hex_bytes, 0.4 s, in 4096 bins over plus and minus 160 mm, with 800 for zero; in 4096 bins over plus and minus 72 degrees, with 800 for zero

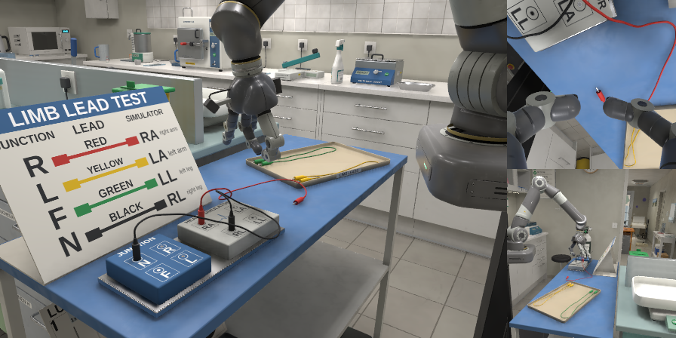R 23 264 852, 18 98 11, -44 -2 90, 22, tips 0 -23 158, 30 123 159, 0 22 160, -30 125 157. Base. Camera 409, 0 33 94, 100 -1 0

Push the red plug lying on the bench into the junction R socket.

49F8E5B337C18FE5C6DB3800800800800800800800800800800800800800800800
